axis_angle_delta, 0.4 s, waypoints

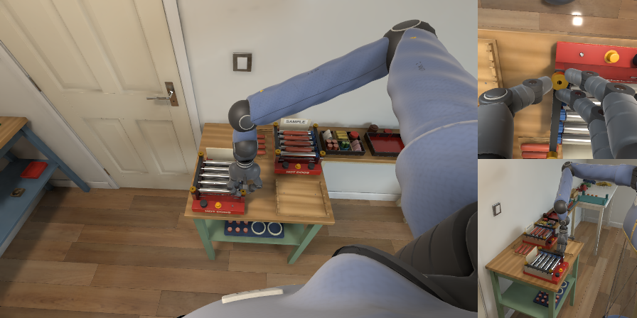R 548 -196 119, 0 0 -100, 37 93 0, 9, tips 0 -18 175, 15 19 177, -15 8 177. Base. Head -19 51. Camera 130 -31 870, 59 -20 -78, -33 -94 0

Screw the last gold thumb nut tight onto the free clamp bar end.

position: -0.3 -0.1 0.2; rotation: 0.00 0.01 -1.00 25.4; gripper: 0.0; thumb: 0.0 2.2 -1.1; index: 0.0 -2.3 -1.0; middle: 0.0 -1.6 -0.7
base: 0.0 0.0 0.0
